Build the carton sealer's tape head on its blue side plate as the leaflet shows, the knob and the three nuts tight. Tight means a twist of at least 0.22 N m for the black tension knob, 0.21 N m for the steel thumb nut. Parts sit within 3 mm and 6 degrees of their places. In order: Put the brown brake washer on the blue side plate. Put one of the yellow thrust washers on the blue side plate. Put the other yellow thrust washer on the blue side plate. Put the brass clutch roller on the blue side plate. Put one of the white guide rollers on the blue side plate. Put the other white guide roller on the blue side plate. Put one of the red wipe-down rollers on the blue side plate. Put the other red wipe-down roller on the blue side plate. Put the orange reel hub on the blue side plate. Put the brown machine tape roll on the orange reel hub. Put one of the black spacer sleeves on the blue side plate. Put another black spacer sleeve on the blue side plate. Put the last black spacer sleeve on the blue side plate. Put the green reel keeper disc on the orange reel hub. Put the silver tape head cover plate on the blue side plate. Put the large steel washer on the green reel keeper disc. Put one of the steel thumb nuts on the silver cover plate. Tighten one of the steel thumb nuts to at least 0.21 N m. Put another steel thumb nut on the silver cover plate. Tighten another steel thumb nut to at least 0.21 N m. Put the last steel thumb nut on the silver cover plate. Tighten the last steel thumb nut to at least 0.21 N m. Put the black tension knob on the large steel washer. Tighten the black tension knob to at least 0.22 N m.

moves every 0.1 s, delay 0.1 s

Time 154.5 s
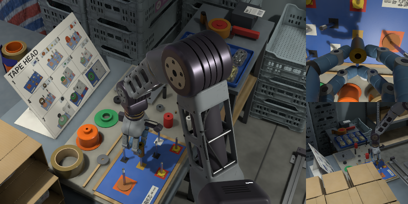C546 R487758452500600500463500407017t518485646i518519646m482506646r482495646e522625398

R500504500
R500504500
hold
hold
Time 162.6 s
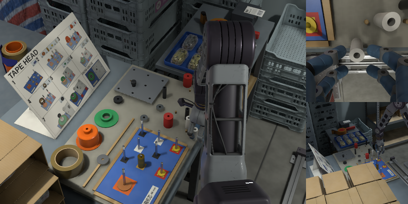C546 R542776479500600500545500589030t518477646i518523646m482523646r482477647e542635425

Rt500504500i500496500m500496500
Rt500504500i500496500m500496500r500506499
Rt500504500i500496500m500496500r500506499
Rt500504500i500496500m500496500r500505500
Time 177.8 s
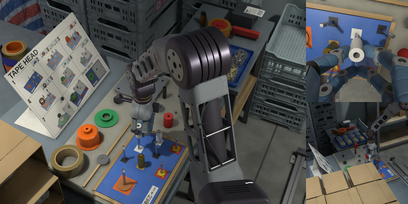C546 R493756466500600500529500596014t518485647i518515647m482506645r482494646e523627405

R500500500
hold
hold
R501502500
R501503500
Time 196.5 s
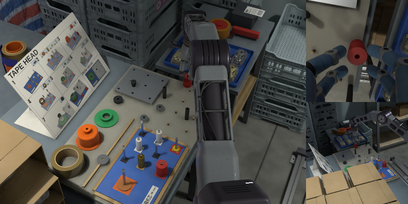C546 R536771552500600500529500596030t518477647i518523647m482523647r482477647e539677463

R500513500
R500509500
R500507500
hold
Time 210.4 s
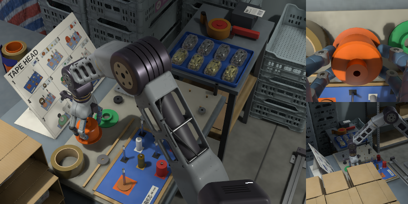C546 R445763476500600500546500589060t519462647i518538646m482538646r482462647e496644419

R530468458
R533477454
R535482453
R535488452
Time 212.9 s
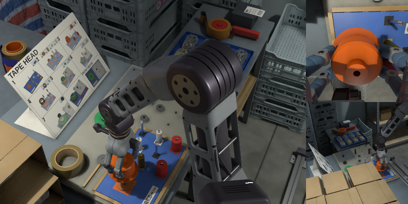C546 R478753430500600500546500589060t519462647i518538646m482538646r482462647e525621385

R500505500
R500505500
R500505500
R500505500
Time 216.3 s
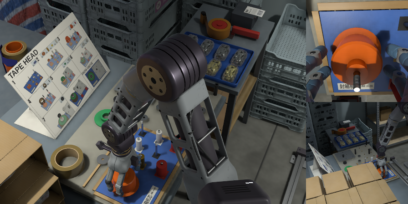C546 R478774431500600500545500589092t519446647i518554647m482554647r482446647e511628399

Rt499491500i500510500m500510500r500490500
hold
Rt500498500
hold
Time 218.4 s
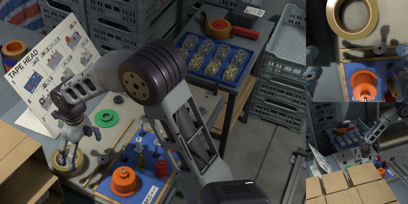C546 R441756446501600500550500586119t519433647i518567647m482567647r482432647e501632400

R467522514500502501500
R479523509
R489518505501501501500
R495513502
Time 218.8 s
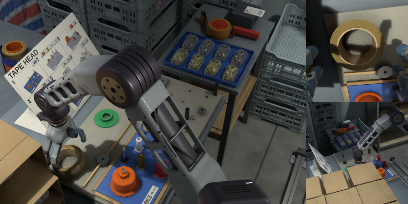C546 R429765451500600500552500585118t519433647i518567647m482567647r482432647e489642407

R499507500
R500503500
hold
hold
hold
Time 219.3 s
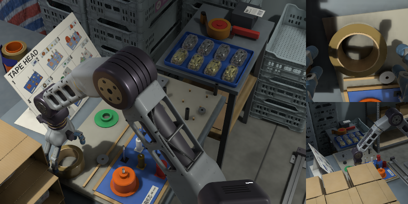C546 R428768451500600500553500585119t519433647i518567647m482567647r482432647e486644408

R501505501
R501511501
R500517501
R500518500
R500516500
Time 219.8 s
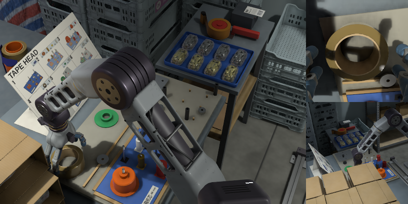C546 R428772451500600500553500585119t519433647i518567647m482567647r482432647e485645410

R500513500
R500509500
R500506500
hold
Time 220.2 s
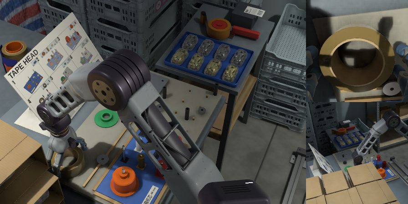C546 R428777451500600500553500585118t519433647i518567647m482567647r482432647e483648411

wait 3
Rt500504500i500499500m500499500r500501500
Rt500507500i500496500m500496500r500504500
hold
Rt500503500i500496500m500496500r500504500
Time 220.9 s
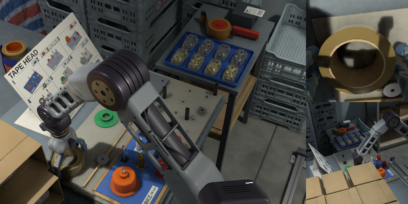C546 R428778451500600500553500585116t519435647i518567647m482567647r482433647e482648411

Ri500496500m500496500r500504500
Ri500496500m500496500
Rt500501500i500496500m500496500r500504500
Rt500502500i500496500m500496500r500504500
Rt500503500i500496500m500496500
Rt500503500i500496500m500501500r500504500
Rt500501500i500497500m500497500r500502500
Rt500507501i500489501m500487501r500511501
Rt500513501i500480501m500478501r500519501
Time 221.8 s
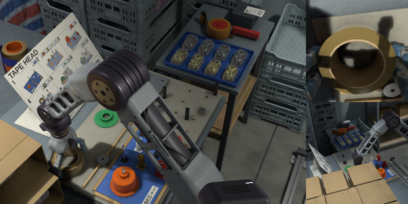C546 R428778451500600500553500585101t519441647i518558647m482559647r482442647e482648411

Rt500515501i500477501m500476501r500523501
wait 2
R500494500
R500486499
R502473499
R507463497
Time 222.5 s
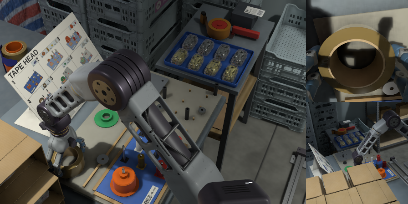C546 R428776451500600500553500585098t519442647i518556647m482557647r482443647e483647411

R519455493
R531454487
R542459482
R549468479
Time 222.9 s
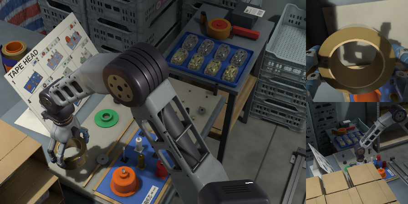C546 R435759448499600501553500585098t519442647i518556647m482557647r482443647e495637404

R554478478
R556485477
R558492476
R557498476
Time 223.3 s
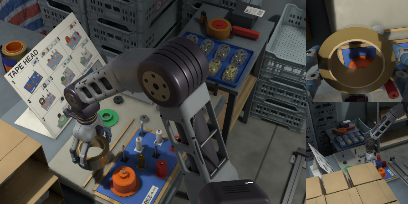C546 R454749441499600501553500585098t519442647i518556647m482557647r482443647e513625392

R547509480
R534517486
R518523493
R507522497
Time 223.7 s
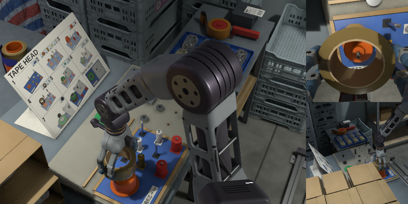C546 R476752431499600500553500585098t519442647i518556647m482557647r482443647e525621385

R500518500
R500510500
R500505500
R500501500
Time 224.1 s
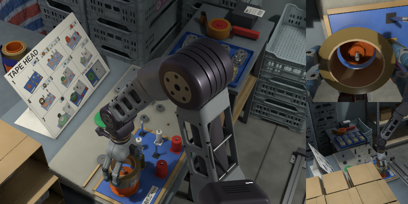C546 R478759430500600500553500585098t519442647i518556647m482557647r482443647e521623389

hold
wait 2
R500501501
R500504501
R500506501
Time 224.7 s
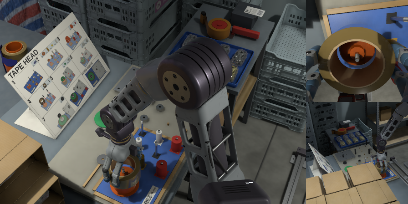C546 R478760430500600500553500585098t519442647i518556647m482557647r482443647e521623389

R501505500
R501505500
R500505500
R500506500
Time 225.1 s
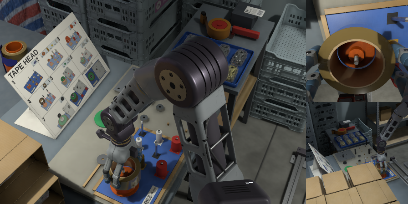C546 R478762431500600500553500585098t519442647i518556647m482557647r482443647e519624391

R500505500
R500503500
hold
hold
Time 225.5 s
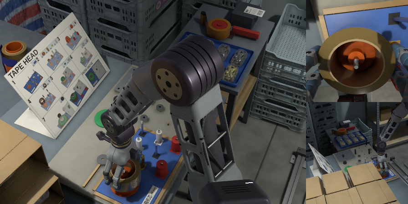C546 R478764431500600500553500585098t519442647i518556647m482557647r482443647e518624392

R500504500
R500509500
R500514500
R500516500
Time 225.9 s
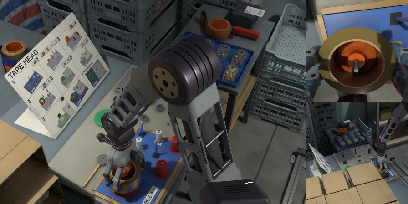C546 R478767431500600500553500585098t519442647i518556647m482557647r482443647e516625393

R500515500
R500511500
R500507500
R500505500
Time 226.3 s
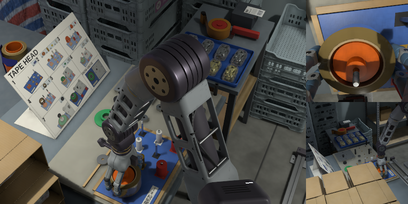C546 R478773431500600500553500585098t519442647i518556647m482557647r482443647e512627398

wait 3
R500500500t499507501i500490501m500489501r500511501
Rt500501500i500500501m500500501r500500501
Rt500499500i500501500m500501500r500499500
hold
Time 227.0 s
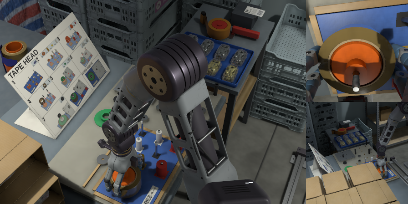C546 R478774431500600500553500585100t519441647i518557647m482558647r482442647e511628399

Rt500499500i500500499m500500499r500499500
Rt500499500i500501500m500501500r500499500
Rt500497500i500503500m500503500r500497500
Rt500497500
Rt500498500i500502500r500499500
hold
Rt500501500i500501500
R500499500r500499500
R500497500
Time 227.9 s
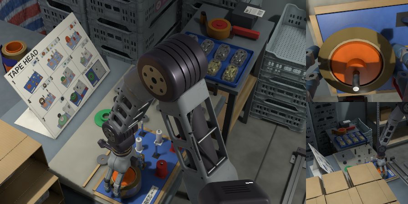C546 R478774431500600500553500585107t519437647i518561647m482562647r482439647e511628398

R500494500
R500488500
R500480500
R500475500
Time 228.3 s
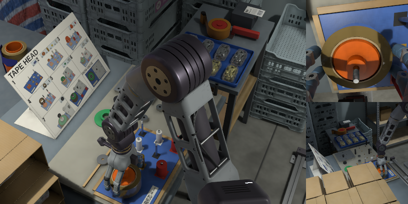C546 R478770431500600500553500585107t519438647i518561647m482562647r482438647e513627397

R500472500
R500474500
R500479500
R500486500
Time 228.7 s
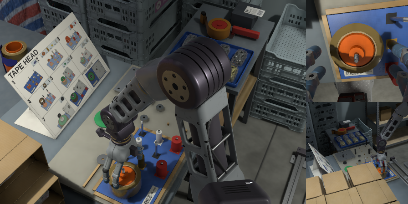C546 R478759431500600500553500585107t519438647i518561647m482562647r482438647e520623389

hold
hold
hold
R502497502t499504500i500498500m500497500r500502500
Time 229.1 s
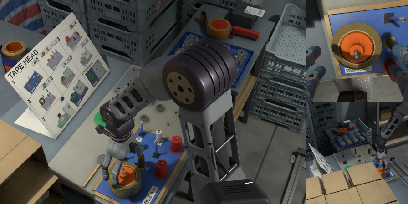C546 R478757431500600500553500585107t519438647i518561647m482562647r482438647e523622387

R504495506500500499500t499507500i500494500m500493500r500506500
R510494512500501499500t500510500i500491500m500490500r500509500
R515495518500503500500t500510500i500489500m500489500r500511500
R521494525500504500500i500489500m500489500r500511500
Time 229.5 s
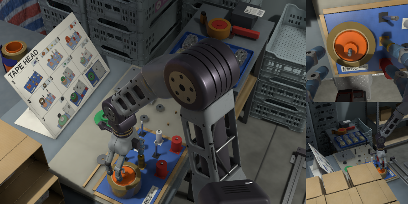C546 R481755434500600500554500584093t518446647i518555647m482554647r482444647e524622387

R524495530500504500500t500505500i500489500m500488500r500511500
R526497532500504500500t500504500i500489500m500488500r500511500
R526498532500505499500t500506500i500489500m500488500r500511500
R526499532500505499500t500507500i500488500m500488500r500511500
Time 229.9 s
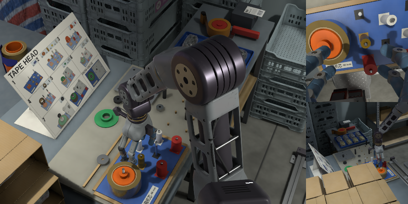C546 R491753446500600499559501581073t518453647i518542647m482541647r482457647e527622390

R526499533501504499500t500508500i500488500m500488500r500512500
R527500533501504500500t500508500i500488500m500488500r500512500
R527500532501505500500t500510500i500488500m500488500r500512500
R527501532500505499500t500511500i500494500m500495500r500506500
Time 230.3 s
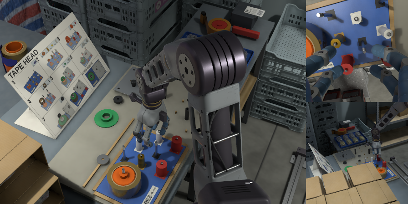C546 R502753460500600500564500577050t518463647i518528647m482527647r482471647e529623397

R526502532500504499500t500511500i500494500m500495500r500506500
R526503533500504500500t500511500r500504500
R526503532501505500500t500502500i500494499m500495499r500506499
R526504532501505499500t500505498i500488496m500489496r500513496
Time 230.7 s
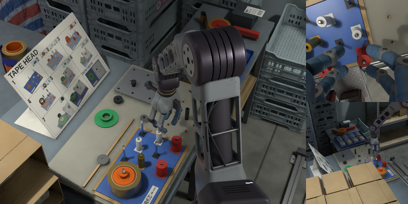C546 R513754473500600499569501573029t518476647i518521647m482521647r482478647e531626405

R526505532501504499500t500502500i500500499m500501500r500501500
R526506532500504500500t500503499i500498499m500498499r500502499
R526507532500505500500t500506499i500495499m500495499r500505498
R526509531501505499500t500501501i500504502m500503501r500496501
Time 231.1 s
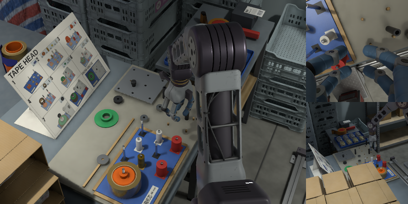C546 R524756486500600499573501568022t518479646i518517645m482517645r482483646e534630415

R525511530501504499500t500500501
R522512527500504500500
R518514522500504500500i500503500
R512513515r500499500
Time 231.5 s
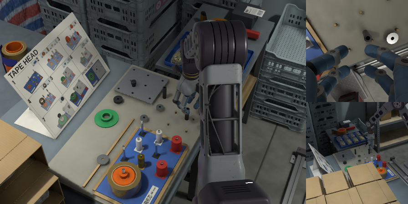C546 R533760498500600499578501563024t518480646i518520647m482519646r482480647e538635425

R507513509
R503509505501501500500
R502507502
hold
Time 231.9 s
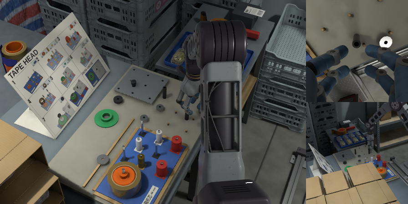C546 R536765502500600500579500561025t518480646i518520646m482520646r482479647e539639431

hold
hold
hold
R499505500
R498511500
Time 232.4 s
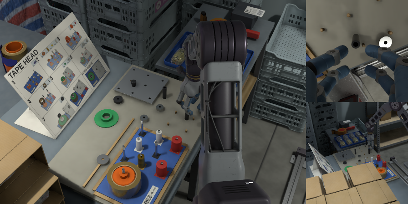C546 R536766502500600500579500561025t518480646i518520646m482520646r482479647e539639431

R498517500
R499519500
R500517500
R500513499
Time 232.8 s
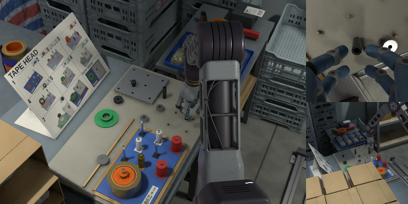C546 R536772502500600500579500561025t518480646i518520646m482520646r482479647e539642435

R500510499
R500506500
R500503500
hold
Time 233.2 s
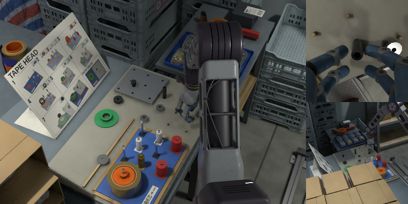C546 R536776502500600500579500561025t518480646i518520646m482520646r482479647e538644437

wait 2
Rt500503500i500497500m500497500r500503500
Rt500505500i500496500m500496500r500505500
Ri500496500m500495500
Rt500505500i500496500m500495500r500505500
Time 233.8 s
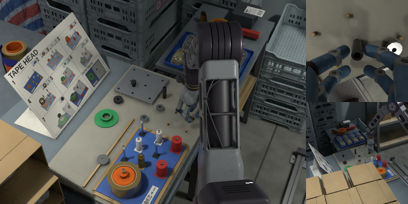C546 R536776501500600500579500561019t518483646i518518646m482517646r482482647e538644437

Rt500505500i500496500m500496500r500505500
Rt500505500i500496500m500495500r500505500
Rt500499500i500501500m500495500r500505500
Rt500499500m500495500r500505500
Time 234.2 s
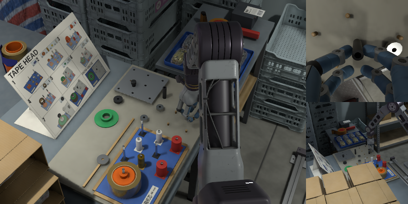C546 R536776501500600500579500561012t518487647i518516647m482512646r482488647e538644437

Rm500495500r500505500
Rm500495500r500505500
Rm500495500r500505500
Rt500505499i500494499m500496498r500505498
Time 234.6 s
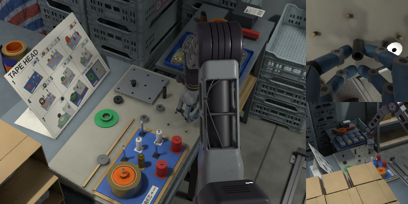C546 R536776501500600500579500561015t518486647i518517647m482507647r482493647e538644437

Rt500502499i500499500m500498499r500502499
Rt500502500m500497499r500503499
Rt500503499i500495499m500494498r500507498
Rt500507497i500490496m500488495r500512495
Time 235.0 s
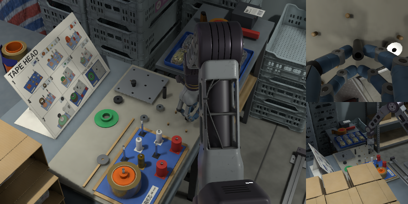C546 R536776501500600500579500561013t518487647i518516647m482507647r482493647e538644437

Ri500489496
Rt500507497m500488495r500512495
hold
hold
R500493500
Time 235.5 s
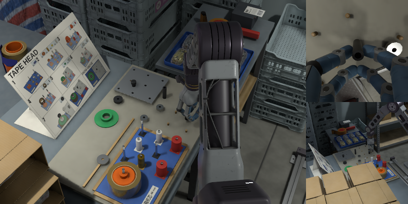C546 R536776501500600500579500561010t518488646i518515646m482506647r482495647e538644437

R500485500
R498473497
R495464492
R487458480
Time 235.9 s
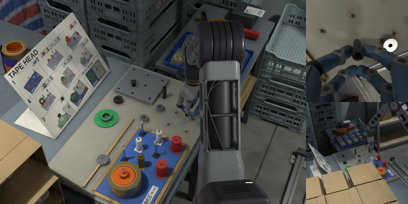C546 R535768501500600500579500561010t518488646i518515646m482506647r482495647e539641433

R478458467
R471464456
R468473451499500500500
R466483447
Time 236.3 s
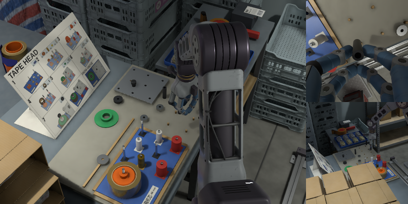C546 R526753486500600501579499561010t518488646i518515646m482506647r482495647e536630416

R466490447
R469496451
R473500458
R479504468
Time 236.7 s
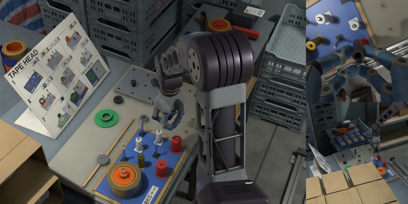C546 R513749466501600500579499561010t518488646i518515646m482506647r482495647e533623399

R485507477
R491508486
R495507493
R498504497
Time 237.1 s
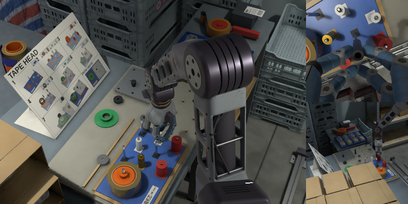C546 R507751457501600500579499561010t518488646i518515646m482506647r482495647e532622394

hold
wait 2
R500501501
R499503501
R499504500
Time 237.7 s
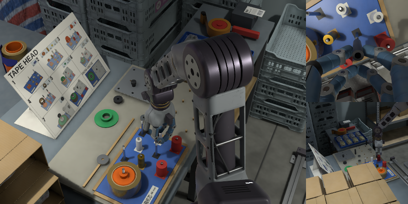C546 R507752456500600500579500561010t518488646i518515646m482506647r482495647e531622394

R499504500
R500504500
R500504500
R500504500
